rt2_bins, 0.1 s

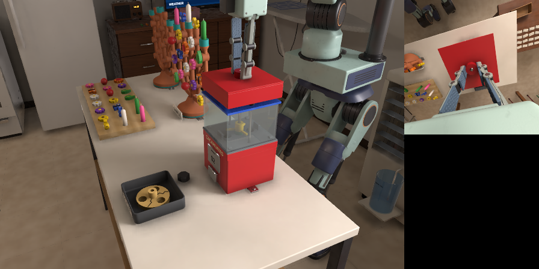R 542 178 310, 1 0 -100, 16 99 0, 31. Base. Camera 1033 771 578, -46 -73 -51, -84 55 -3

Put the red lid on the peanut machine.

0 128 128 126 128 128 128 223 128 128 128
